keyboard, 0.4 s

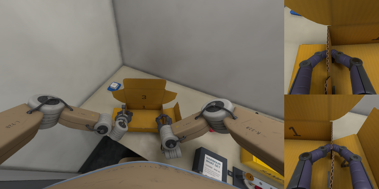R 131 604 305, 1 42 91, 100 1 -2, 0, tips 0 -7 144, 0 6 146. L -106 623 343, 0 65 76, 100 4 -3, 0, tips 0 4 145, 0 -10 145. Base. Head 0 52. Camera 659, 0 79 62, 100 0 0

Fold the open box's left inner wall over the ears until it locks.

L> a2 r11 k6 l2 thumb 0 13 6 index 0 -17 7
